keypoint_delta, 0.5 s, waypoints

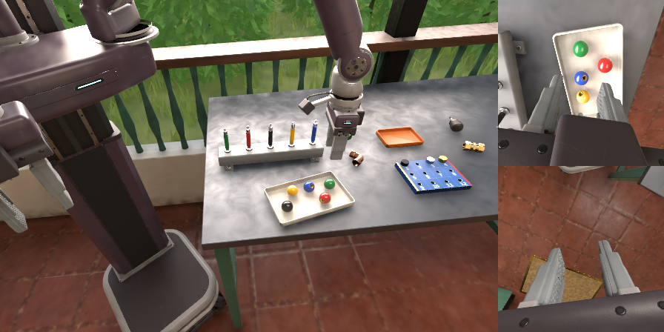R -272 250 207, 0 100 0, 76 0 65, 41. L 198 434 526, 0 100 -1, -3 -1 -100, 43. Camera 588, -3 68 73, 100 4 0

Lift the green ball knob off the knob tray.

R500568499 L502586501
